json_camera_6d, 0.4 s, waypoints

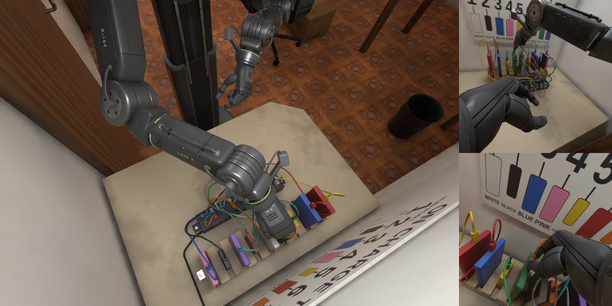R 125 154 558, 29 30 91, 44 81 -40, 0, tips 15 37 102, 12 54 107, 6 38 52, -8 36 47, -18 35 43. L -22 -144 681, -71 51 48, -42 -86 29, 12, tips 12 -22 105, 13 -57 105, 5 -36 62, -9 -34 56, -18 -33 50. Base. Camera 759, 1 -43 -90
{"right": {"position": [0.125, 0.154, 0.558], "rotation": [0.852, -0.513, -0.100, 0.437, 0.805, -0.401], "gripper": 0.000, "thumb": [0.015, 0.037, 0.102], "index": [0.012, 0.054, 0.107], "middle": [0.006, 0.038, 0.052], "ring": [-0.008, 0.036, 0.047], "little": [-0.018, 0.035, 0.043]}, "left": {"position": [-0.022, -0.144, 0.681], "rotation": [-0.564, -0.004, -0.826, -0.418, -0.861, 0.289], "gripper": 0.012, "thumb": [0.012, -0.022, 0.105], "index": [0.013, -0.057, 0.105], "middle": [0.005, -0.036, 0.062], "ring": [-0.009, -0.034, 0.056], "little": [-0.018, -0.033, 0.050]}, "base": [0.000, 0.000, 0.000]}

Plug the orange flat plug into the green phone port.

{"right": {"position": [0.123, 0.152, 0.561], "rotation": [0.857, -0.505, -0.102, 0.437, 0.817, -0.375], "gripper": 0.001, "thumb": [0.017, 0.062, 0.088], "index": [0.021, 0.013, 0.085], "middle": [0.006, 0.038, 0.052], "ring": [-0.009, 0.035, 0.047], "little": [-0.018, 0.034, 0.043]}, "left": {"position": [-0.022, -0.144, 0.681], "rotation": [-0.564, -0.003, -0.826, -0.417, -0.862, 0.289], "gripper": 0.012, "thumb": [0.012, -0.022, 0.104], "index": [0.013, -0.057, 0.105], "middle": [0.005, -0.036, 0.062], "ring": [-0.009, -0.034, 0.056], "little": [-0.018, -0.033, 0.050]}, "base": [0.000, 0.000, 0.000]}
